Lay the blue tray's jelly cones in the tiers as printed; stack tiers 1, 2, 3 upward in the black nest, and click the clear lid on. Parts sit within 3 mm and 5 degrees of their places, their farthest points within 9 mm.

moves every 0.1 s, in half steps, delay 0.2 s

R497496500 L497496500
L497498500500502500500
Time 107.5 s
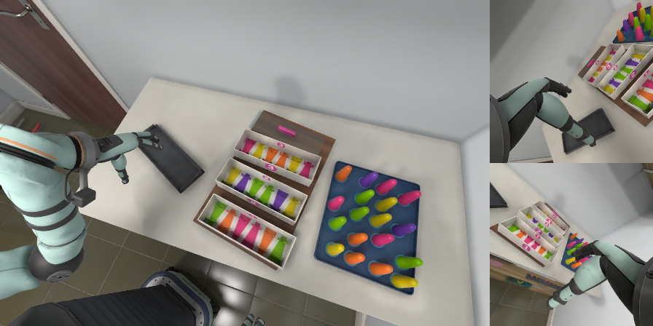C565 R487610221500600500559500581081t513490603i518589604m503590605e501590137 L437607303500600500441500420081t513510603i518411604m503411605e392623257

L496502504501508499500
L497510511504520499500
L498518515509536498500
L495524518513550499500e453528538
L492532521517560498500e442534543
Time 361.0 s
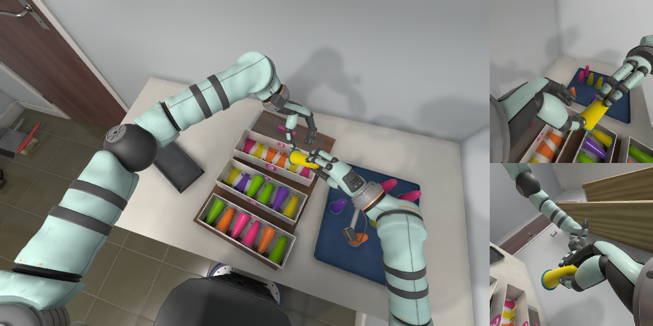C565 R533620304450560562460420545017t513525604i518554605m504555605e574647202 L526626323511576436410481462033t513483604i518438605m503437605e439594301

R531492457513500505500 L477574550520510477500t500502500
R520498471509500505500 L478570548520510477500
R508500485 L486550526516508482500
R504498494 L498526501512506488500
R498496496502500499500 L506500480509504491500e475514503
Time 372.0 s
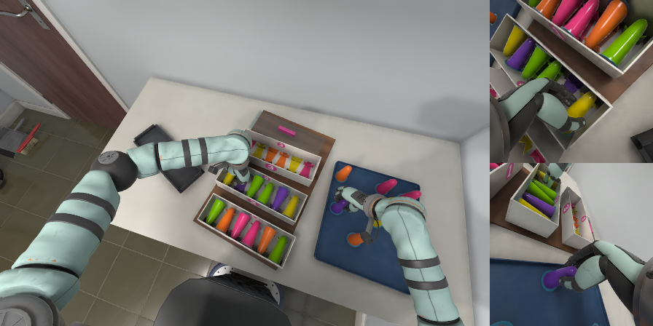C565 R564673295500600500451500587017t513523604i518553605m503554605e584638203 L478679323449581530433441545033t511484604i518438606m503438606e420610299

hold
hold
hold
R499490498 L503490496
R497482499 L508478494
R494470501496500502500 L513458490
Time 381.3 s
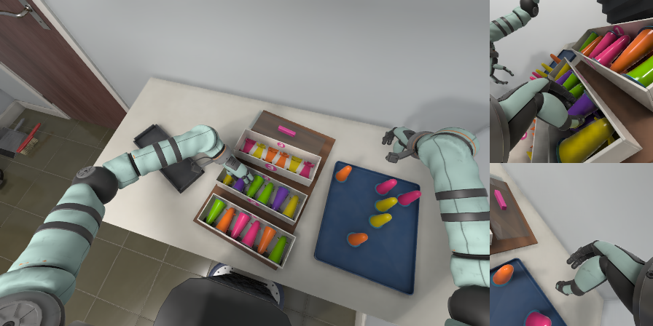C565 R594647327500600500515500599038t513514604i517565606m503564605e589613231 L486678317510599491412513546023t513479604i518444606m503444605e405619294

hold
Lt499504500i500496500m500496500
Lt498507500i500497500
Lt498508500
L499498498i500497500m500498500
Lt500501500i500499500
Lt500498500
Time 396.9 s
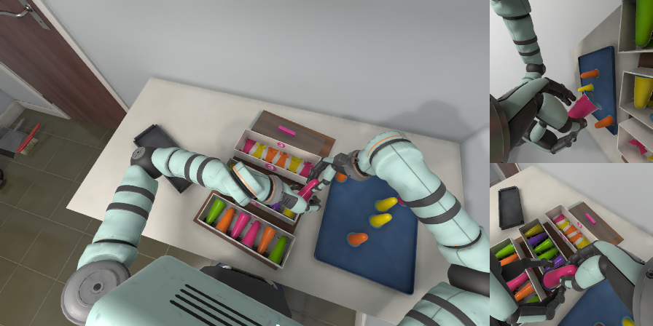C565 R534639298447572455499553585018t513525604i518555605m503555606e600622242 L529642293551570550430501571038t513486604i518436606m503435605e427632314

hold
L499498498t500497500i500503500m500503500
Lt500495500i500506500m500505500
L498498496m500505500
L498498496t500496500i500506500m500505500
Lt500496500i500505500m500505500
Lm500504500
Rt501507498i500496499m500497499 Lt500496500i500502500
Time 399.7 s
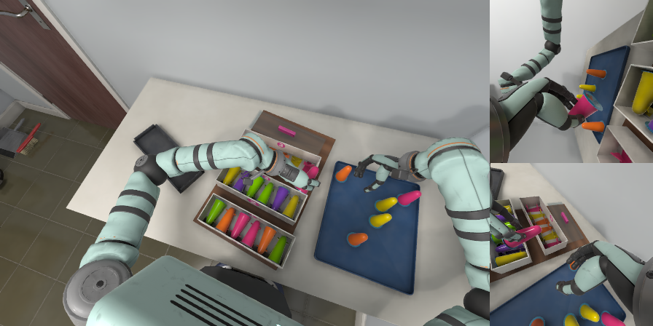C565 R574645301470590469492529595038t513514604i518564605m503564606e606629226 L534651307553583517428532562020t513478604i518446605m503446605e427642311

R590532494520486482500 L511520539468496497500
R590532494520486482500e495542480 L510522541468496497500
R590532494520486482500e491544486 L509522544466498498500
R588532495521488484500 L510522541466498498500
R579528494517488485500 L510518535470498496500
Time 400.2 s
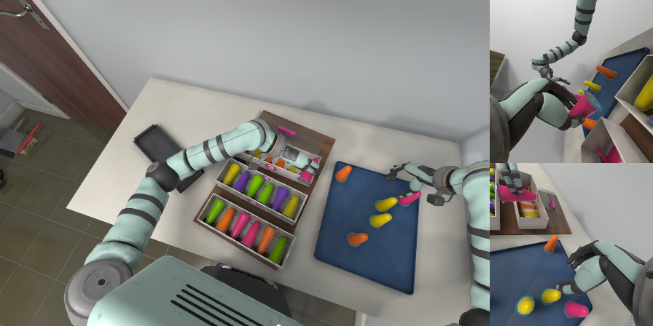C565 R601655300487598486482512598038t513514604i518564605m503564606e606639217 L538657318554584490428552546020t513478604i518446605m503446605e434648308

R565522497516490486500 L506514528475498498500
R543514498511494490500 L503508521484498499500
R525508497506496493500 L501504511490498498500
R510500498 L500500504496498500500
hold
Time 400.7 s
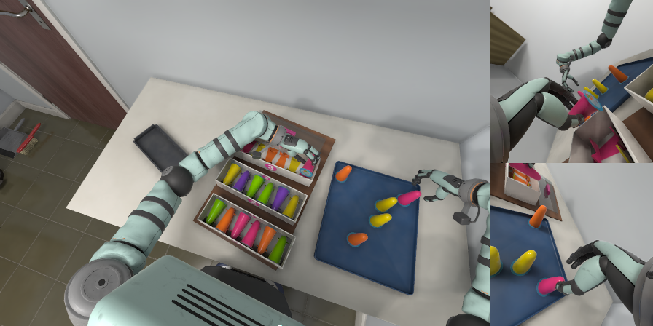C565 R619662300499600499474501597038t513514604i518564605m503564606e605645215 L541662326556578472429563532020t513478604i518446605m503446605e442649306

R497496499502500499500 L497498497
hold
hold
hold
R497504499t500505500i499495500m500494499 L497502497502498499500
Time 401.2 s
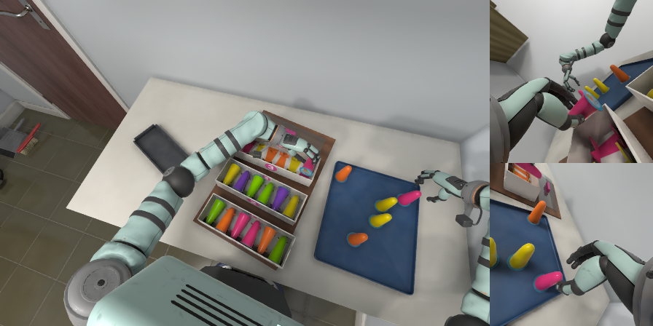C565 R621662300500600500474500596038t513514604i518564605m503564606e605645215 L541663327556578471428563531020t513478604i518446605m503446605e442648306

R497514499 L497512497502496499500
R497528499t500505500i500495500 L496532495502494499500
R497536499t500502500i500499500m500499500 L496546495502494499500
R497532497t500506499i500496499m500498500 L495550498501496497500
R497522497t500501500i500499500m501500500 L495544498502498499500
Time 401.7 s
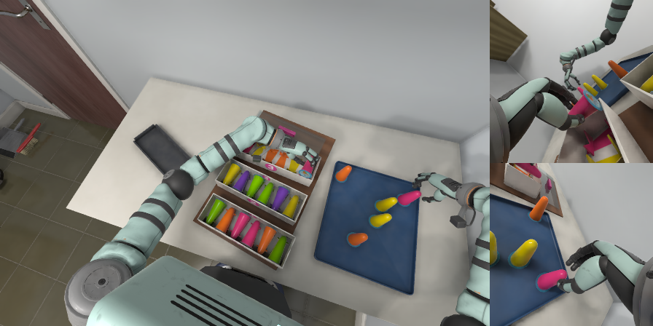C565 R620669300500600500474500596028t513519605i518559605m503559605e604648214 L541670326557578474428563529020t513478604i518446605m503446605e441653304

R497512497t500505499i500496499m500498499 L497532497502498499500
R497504499t500499500i500501500m501500500 L497518499
L497506499
Ri500502501m500501501
L497500499
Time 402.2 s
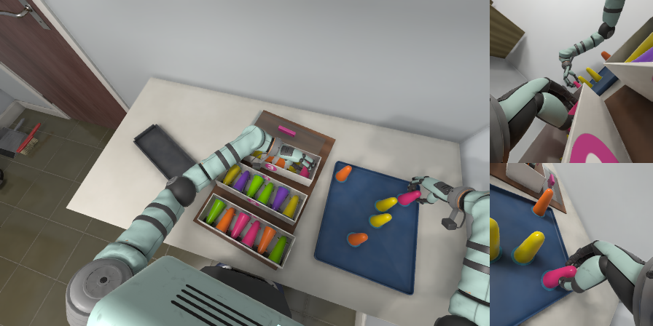C565 R620673300500600500474500596024t513522604i518557605m504558605e603651214 L541678327558577476428563528020t513478604i518445605m503446605e442657301

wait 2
Lt499506500i500496500m500496500
Lt499509500i500497499m500497499
Lt499510500i500497499m500497499
Li500497500m500496500
Lt500500501m500495500
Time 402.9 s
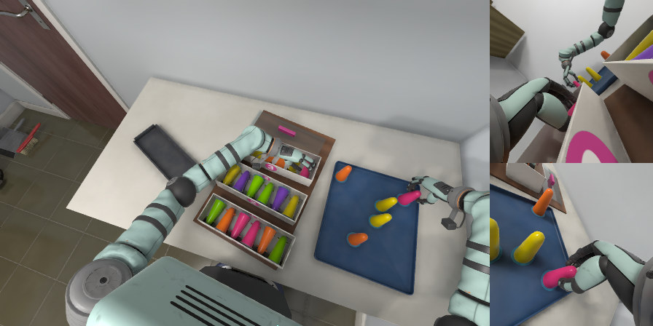C565 R620673300500600500474500596025t513521604i518558606m503559605e603651214 L540678327558578476428563528030t512485604i518442604m503443604e442657301

Lt500497500i500500501m500498501
Lt500498501m500501501
hold
Lt500501500
Lt500501500
hold
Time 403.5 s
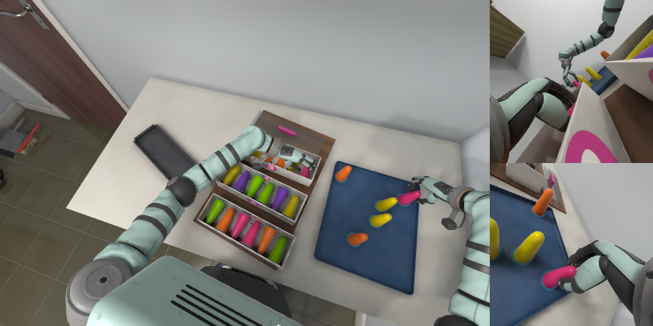C565 R620673300500600500474500596025t513521604i518558606m503559605e603651214 L541678327558578476428563528032t512486605i518441605m503441605e442657301

Lt500501500
Rt500502501i500496500m500497500
Rt500504501i500494500m500495500
R497498499t500505500i500494500m500494500
Rt500506500i500494500m500494500
Rt500503499i500498499m500499499
Rt501507498i500495498m500499499
Rt501512496i500493497m500497498
Rt502514496i499491497
hold
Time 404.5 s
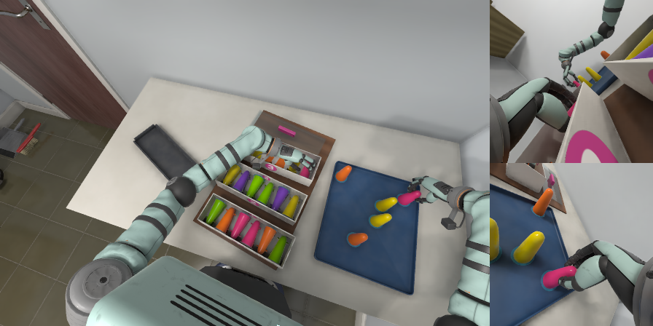C565 R620673300500600500474500596018t513523605i518553605m503554605e603651214 L541678327558578476428563528033t512486605i518441605m503441605e442657301

hold
Rt501513497i500493499
hold
Ri500493498
hold
hold
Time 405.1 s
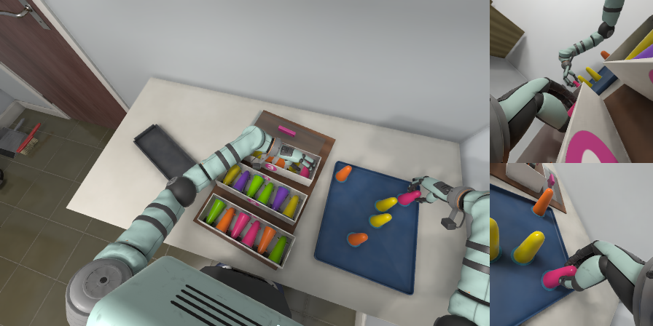C565 R620673300500600500474500596017t513524605i518554606m503554605e603651214 L540678327558578476428563528033t512486605i518441605m503441605e442657301

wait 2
R499488498e498502510 L493488499
R497476497 L487478501
R495458498 L482458504
R492440497501500502500 L478438506
R481428493505500506500 L484426503496498502500
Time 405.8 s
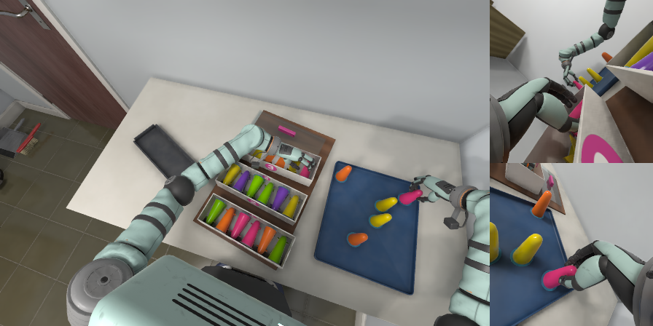C565 R620668300500600500474500597017t513525605i518554606m503554605e603649214 L539674327558578476428563528033t512486605i518441605m503441605e439656303

R469420490510500511500 L496424500494494505500
R457420487514500516500 L506434495488490508500e496460520
R446422483516498521500 L514450491484486512500
R439422482517498523500e502500486 L520460491481482516500
R434424482518500525500 L522468490479478516500
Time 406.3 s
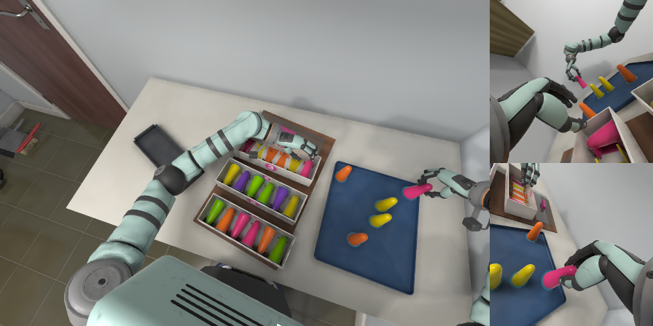C565 R611648298488599510474487596017t513525605i518554606m503554605e607642210 L539657327555579473422560517033t512486605i518441605m503441605e436647308

R432424483519500527500 L523470492477478517500
R432422481521500526500 L524470489476478515500
R433422480521500526500 L524470489477478517500
R433424480521500526500 L522470490477478517500
R432424483521498526500e494514507 L522472490477478517500
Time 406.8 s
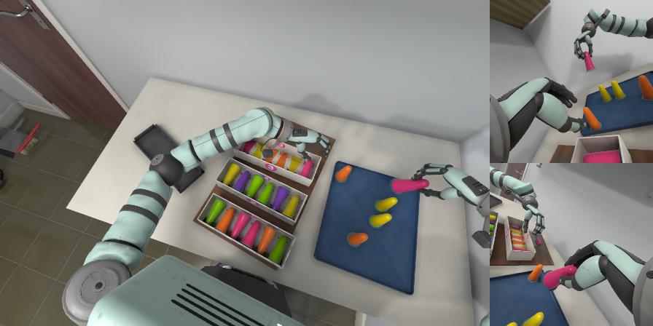C565 R592627294467590528480465591017t513525605i518554606m503554605e607643205 L546649325547581466412546488033t512486605i518441605m503441605e438636312

R434426482519498527500e493516514 L524472489477480517500
R441434483517500523500 L520474491479482516500
R449444486516500519500 L516478492483482515500
R463458491511498515500 L510482493489488510500
R477474493506498508500 L505488496493494503500
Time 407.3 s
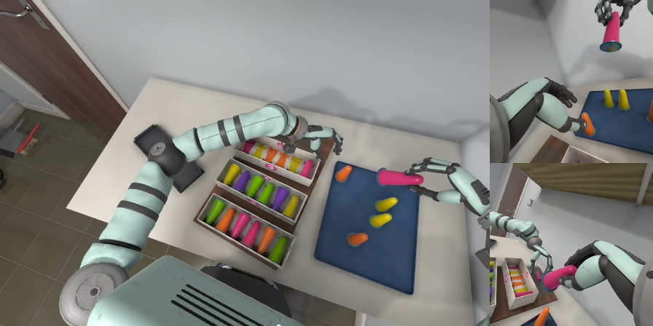C565 R576609290449575542490446584017t513525605i518554606m503554605e606645206 L552643323541581458411527464033t512486605i518441605m503441605e443623313

R488486497504500505500 L501494497496496502500
R493492499
hold
hold
R494504505501500497500 L498486496497498499500t501499500i500495500m500495500
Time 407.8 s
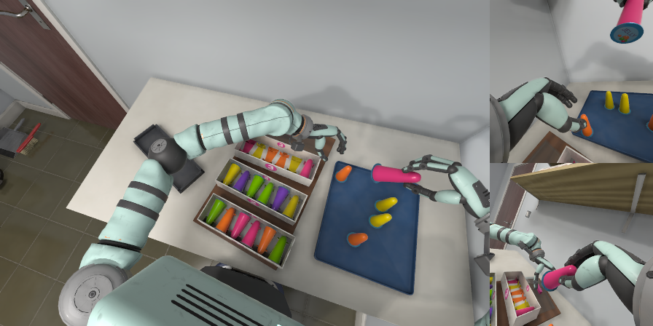C565 R573606289446571544492443582017t513525605i518554606m503554605e606645207 L553642322541580456411524460033t512486605i518441605m503441605e444621313

R486510517506502493500 L500474496493496499500
R476522533512504488500 L501454493488494499500t501500500i500495500m500495500
R465536549517506483500 L502434490482492499500
R459540559519506480500e463554553 L504426485479490499500e508458498
R457540560521506479500 L509430482479488497500e507458497
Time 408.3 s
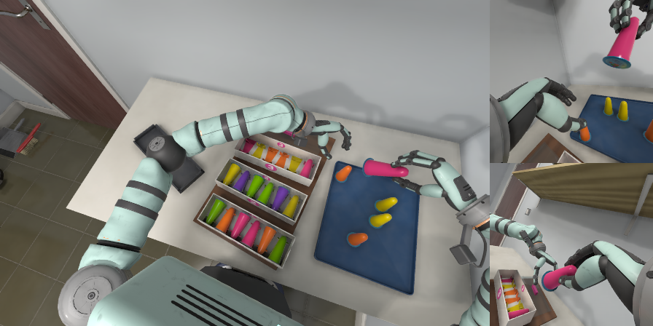C565 R569611297453572551489438577017t513525605i518554606m503554605e603651212 L554633321543576451413520454038t513486605i518436605m503436605e444616313

R466532546517506483500 L512452479481490498500
R478520528512504488500 L514476478488494499500
R487510515506502493500 L511490482495498498500
R494502505 L505498487
R496498500502500499500 L501500493
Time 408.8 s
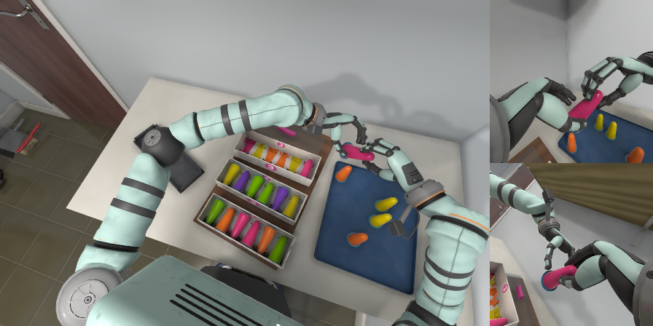C565 R562619309465570562483430569017t513525605i518554606m503554605e595661221 L558622316548568445417514446038t513486605i518435605m503435605e446609312

L498500496
R497496499
hold
hold
L497498497t500496500i500503500m500503500
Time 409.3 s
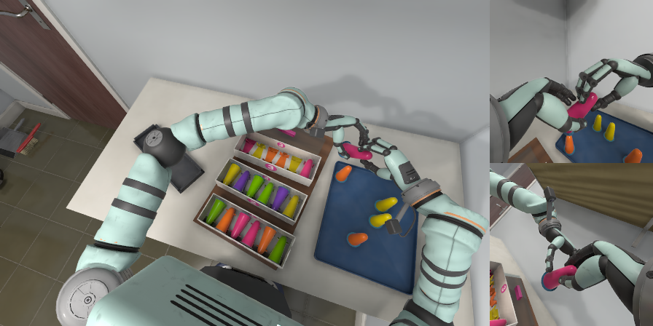C565 R562620309465570562483430569017t513525605i518554606m503554605e594661221 L559623315548568444417515446038t513486605i518435605m503435605e446609312

Lt500494500i500505500m500505500
L497498497t500494500i500505500m500505500
Lt500495500i500505500m500505500
Lt500495500i500506500m500505500
Lt500497499i500502499m500501499
Rt501509498i500494499m500497499 Lt500493498i499504499m500502499
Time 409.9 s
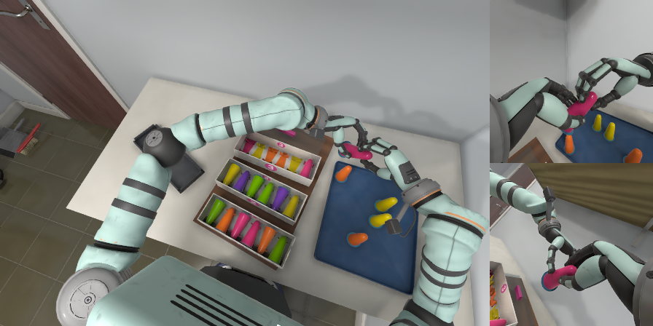C565 R562620309465570562483430569017t513525605i518554606m503554605e594661221 L559623315548568444417515446026t513480605i518442606m503441606e446609312

Rt500503500i500498500m500499500 Lt501488497i499506498m500503499
Rt500499500i500501500m500501500 L497496497
R497494497t500499500m500501500 Lt501489497i500507498m501505498
Rt500498500i500502500m500502500 Lt501489497
Rt500498500i500503500m500503500 Li500507498
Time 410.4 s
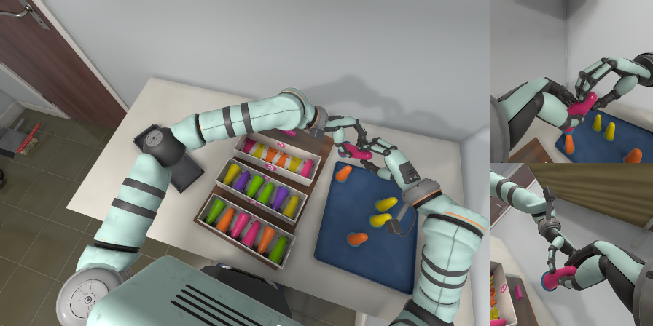C565 R562619309465570562483430569020t513523605i518555606m503555606e595661221 L558623315548568444417515446023t513478604i517443605m503441605e446609312

Rt500495500i500506500m500506500 Lm500505499
R500492496t500492499i500509499m500509499
R504488489i500507499m500506499
R509482481499500498500m500504500 L495496498501500502500
R513478476497502499500 L491498500502502504500
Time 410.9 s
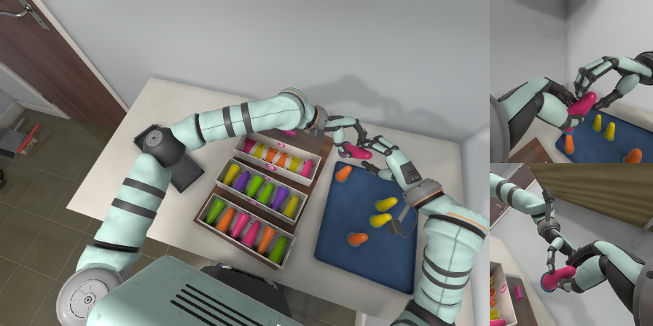C565 R562618308465570562483430569035t512516605i518564605m503564605e595660220 L558623315548568444417515446022t513478604i518444605m504442605e446609312

R518486476493504499500 L481504507505508506500
R519502480490504498500 L472512515509514509500
R523516487487506495500 L462518522512520512500
R524524491484508494500 L455524523516524515500
R524530491484508494500e508494483 L452526525519524518500
